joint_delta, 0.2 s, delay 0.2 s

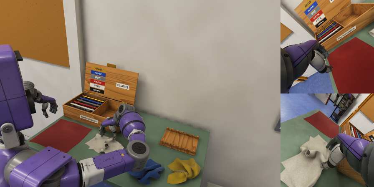R joints 115 41 -77 83 111 -73 -52, 553 -103 47, 0 0 -100, -1 100 0, 60, tips 15 9 124, 21 84 126, 4 84 125, -12 85 122. L joints 141 72 -92 129 72 -78 59, 481 242 130, 0 0 -100, -100 -1 0, 37, tips 15 -21 124, 21 -73 125, 4 -73 125, -13 -74 122. Torso joints 329. Base. Camera -201 -588 787, 83 33 -46, 40 -91 6

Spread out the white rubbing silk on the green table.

R485496499490494508487501t500500500i500500500m500501500r500500500 L500500500500500500500501t500500500i500500500m500500500r500500500 B500500500
